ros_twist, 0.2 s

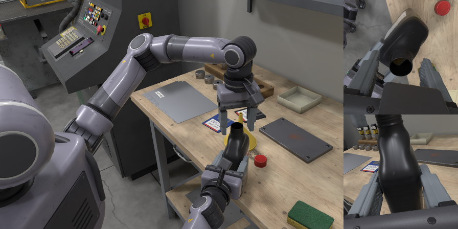R 436 340 135, 18 98 -9, 98 -18 0, 55. L 441 374 220, -1 -1 -100, 94 35 -1, 62. Camera 492 -291 712, -27 79 -55, 96 26 -10

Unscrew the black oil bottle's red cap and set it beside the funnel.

right_twist: {linear: {x: 0.000, y: 0.000, z: 0.000}, angular: {x: 0.00, y: 0.00, z: 0.00}}
right_gripper: {position: 0.051}
left_twist: {linear: {x: 0.000, y: 0.000, z: 0.000}, angular: {x: 0.00, y: 0.00, z: 0.00}}
left_gripper: {position: 0.050}
